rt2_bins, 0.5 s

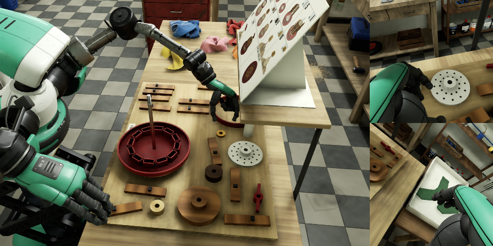R 411 -427 322, 0 0 -100, 100 0 0, 96, tips 15 -12 123, 21 106 124, 4 106 125, -13 107 122, -28 104 102. L 699 84 126, 4 -49 -87, -99 -13 3, 33, tips 15 -14 124, 15 -80 125, 6 -44 74, -10 -40 66, -22 -40 59. Base. Camera 652 -749 826, -8 75 -66, 99 10 -1

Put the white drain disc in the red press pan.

0 128 128 128 128 128 128 0 128 128 128 128 128 128 128 128 128 128 128 128 128 128 128 183 89 91 134 124 197 166 128 128 128 128 128 128 128 128 128 128 128 128 128 128 128 128 128 128
